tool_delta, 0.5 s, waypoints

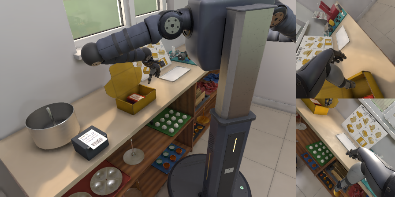R 440 512 1268, -9 100 2, -94 -9 33, 96, tips 15 -12 123, 21 106 124, 4 106 125, -12 106 122, -28 102 103. L -7 521 1085, -18 98 11, -55 0 -83, 79, tips 15 0 125, 21 -93 126, 4 -94 126, -12 -95 122, -28 -95 107. Base. Camera 1433, -4 52 85, 100 8 0

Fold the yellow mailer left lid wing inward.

R502501499500500500500t500500500i500500500m500500500r500500500l500502499 L501502499501500500499t500499500i500500500m500500500l500500500 B436492645
